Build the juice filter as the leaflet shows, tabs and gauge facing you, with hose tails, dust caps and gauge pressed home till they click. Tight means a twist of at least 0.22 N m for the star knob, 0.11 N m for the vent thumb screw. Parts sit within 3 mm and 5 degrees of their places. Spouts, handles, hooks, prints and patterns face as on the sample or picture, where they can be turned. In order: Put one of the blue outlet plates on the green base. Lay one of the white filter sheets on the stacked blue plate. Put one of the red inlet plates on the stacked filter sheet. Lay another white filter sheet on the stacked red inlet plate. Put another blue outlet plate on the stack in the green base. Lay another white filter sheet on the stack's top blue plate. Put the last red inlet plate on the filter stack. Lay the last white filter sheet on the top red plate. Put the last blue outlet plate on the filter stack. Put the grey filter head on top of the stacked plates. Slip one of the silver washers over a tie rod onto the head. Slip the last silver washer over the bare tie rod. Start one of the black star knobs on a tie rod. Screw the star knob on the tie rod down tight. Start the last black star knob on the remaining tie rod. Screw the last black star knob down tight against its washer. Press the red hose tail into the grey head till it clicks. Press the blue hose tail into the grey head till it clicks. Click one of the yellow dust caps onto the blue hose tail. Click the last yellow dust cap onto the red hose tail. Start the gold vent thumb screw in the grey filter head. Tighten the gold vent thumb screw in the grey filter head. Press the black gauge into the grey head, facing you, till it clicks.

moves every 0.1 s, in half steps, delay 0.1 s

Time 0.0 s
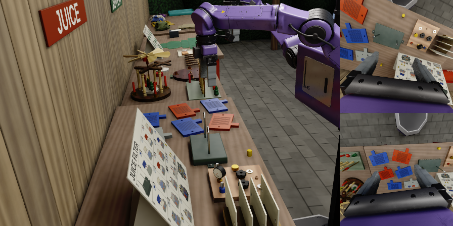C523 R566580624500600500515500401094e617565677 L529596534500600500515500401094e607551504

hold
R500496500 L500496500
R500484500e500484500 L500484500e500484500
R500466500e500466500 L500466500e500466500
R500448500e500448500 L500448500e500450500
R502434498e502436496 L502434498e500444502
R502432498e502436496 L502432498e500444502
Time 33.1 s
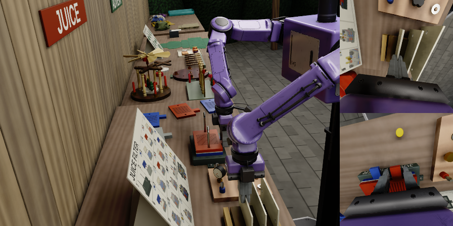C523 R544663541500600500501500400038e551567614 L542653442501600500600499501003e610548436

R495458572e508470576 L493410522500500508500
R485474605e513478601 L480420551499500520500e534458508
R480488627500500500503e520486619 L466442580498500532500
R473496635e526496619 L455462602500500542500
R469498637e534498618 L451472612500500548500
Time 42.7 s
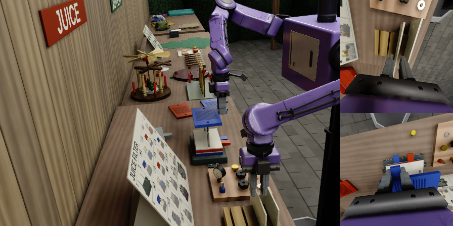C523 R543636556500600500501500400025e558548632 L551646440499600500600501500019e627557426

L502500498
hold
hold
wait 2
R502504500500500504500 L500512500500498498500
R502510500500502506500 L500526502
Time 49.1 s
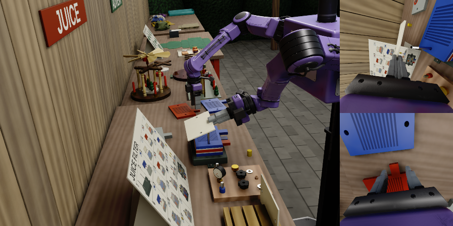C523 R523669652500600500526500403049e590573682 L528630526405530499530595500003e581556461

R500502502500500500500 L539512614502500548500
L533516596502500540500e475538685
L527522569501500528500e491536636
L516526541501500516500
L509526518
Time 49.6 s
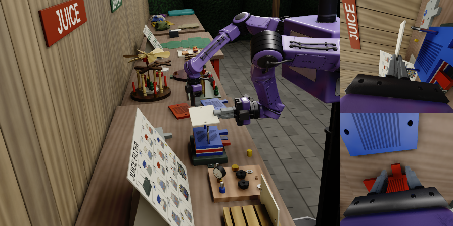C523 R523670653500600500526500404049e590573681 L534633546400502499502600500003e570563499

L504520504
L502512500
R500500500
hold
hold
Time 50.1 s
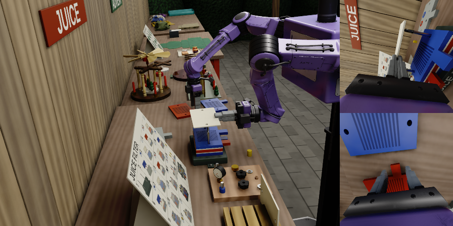C523 R523670653500600500526500404049e590573681 L535637547400500499500600501003e570567505

hold
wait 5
R500510500 L504500498498502500500
R498520500 L510502498498504502500
R500526500 L510512500498506502500
R500526500 L508524500
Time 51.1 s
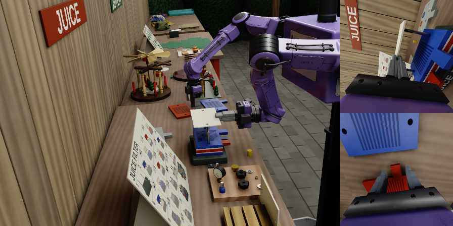C523 R523672653500600500526500404049e589573681 L536637547400500500500600500003e570567505

R500518498 L504532500500502500500e496532498
L502536500e495544488
L500534498
L500528498
R500500500
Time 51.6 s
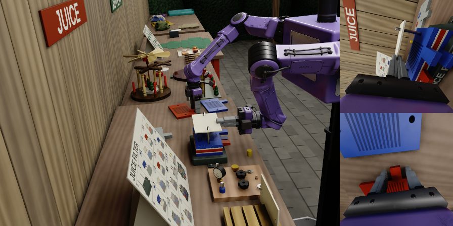C523 R523675652500600500526500404049e587574680 L536643547400500502500600500003e569573505

hold
hold
hold
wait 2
R500500500500500500460 L500508500500500494500
R500500500500500500460 L500516500501500488500
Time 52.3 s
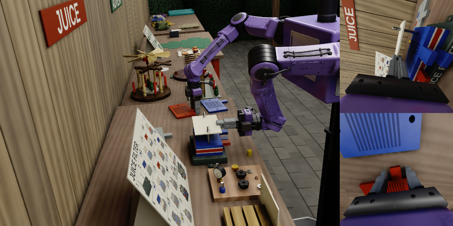C523 R523675652500600500526500404049e587574680 L537645547400500502500600500003e569575505

R500500500500500500465 L500526500501500482500
L500530500501500480500
L500532500501500482500
L500532498499500486500
L500524498500500490500
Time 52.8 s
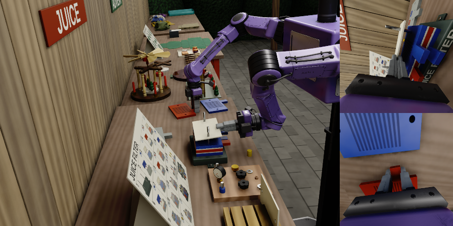C523 R523675653500600500526500404025e587574680 L536649547401510502510599500003e569578499

L500514500
hold
hold
hold
L500500498500500500510
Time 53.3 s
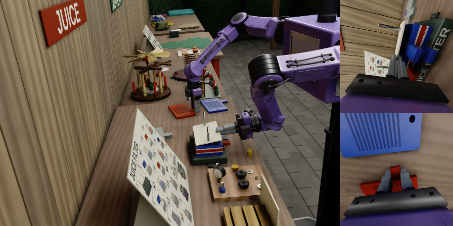C523 R523675653500600500526500404025e587574680 L536652547401515502515599500003e569580497

hold
hold
hold
R500496500 L504498500
R500476498 L522496501
R502454490 L540494496
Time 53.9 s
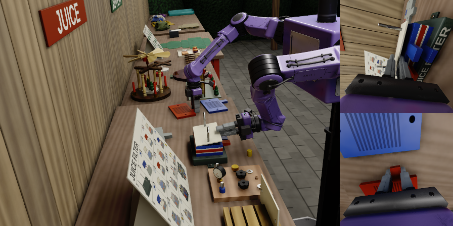C523 R523675653500600500526500404025e587574680 L537652547401515502515599500013e569580497

R508432460500502500500 L539488480498500492500
R515422429500504500500 L522482459499500482500
R519418399500506500500 L487474429499500470500
R520418383500508500500 L458468406500500458500
R522418377500508500500e479472485 L443464391500500452500
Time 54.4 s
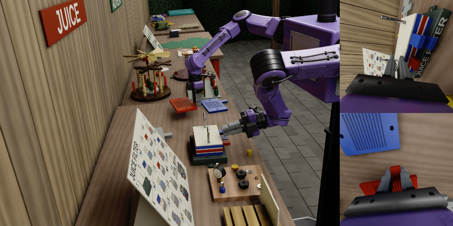C523 R525661642500600500524500403025e590571681 L540649540403526501526597499013e569575490

R524418375500508500500 L443462387500500450503
R526418377500508500500 L455466386503500448500e605446319
R526418379500508500500 L472470384503500448500e618454342
R524422377500510500500 L492478381503500448500e625460364
R524426373500510500500 L512486376503500448500
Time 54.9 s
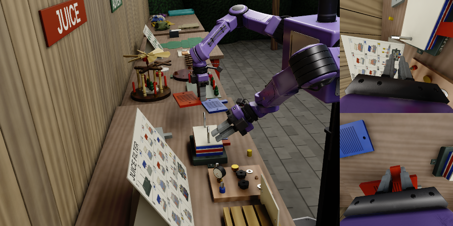C523 R529646619500600500519500402025e583563676 L531643519417555500555583499016e585564451

R524436369500510500500 L532494373502500448500
R527446365500508502500e444444421 L548500370502498448500
R529460361498508500500e440452409 L560504371501498448500
R529474357498508500500e441458399 L564506371501498448503
R529486355498508500500e441464387 L566508369501498448500
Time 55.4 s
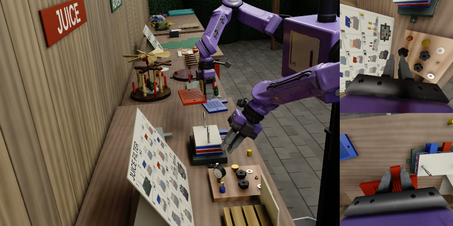C523 R535633589500600501511501401025e572551661 L538642490444583500583556500016e611558431

R527494353498510502500e446472379 L566508369501498446500e602526465
R527498351498510502500e454478374 L568508367501498446500
R527498353498508502500e460486368 L570506369499500446500
R527500357498508502500e470490372 L572506371499500446500
R524500367498508500500e478496379 L568506379499500448500
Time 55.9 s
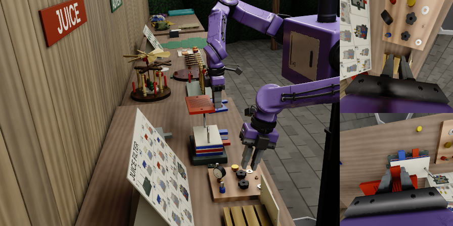C523 R540632560500600501505501400025e561545637 L551643463476597501597524501019e632563424

R519510395e485504401 L555516403500500458500
R514516425498504500500e489510427 L537526432499500470500
R506522458e492514458 L522524461
R501522482e495512478
Re496508492 L506504494496498496500
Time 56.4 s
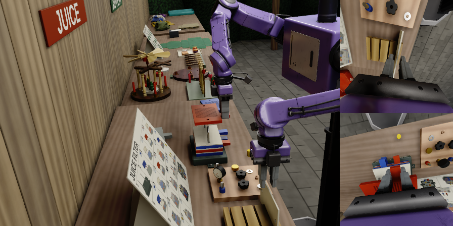C523 R544635541501600500501500400025e557545618 L559646448499600501600501501019e636566423

R500508502500500502500
hold
hold
hold
hold
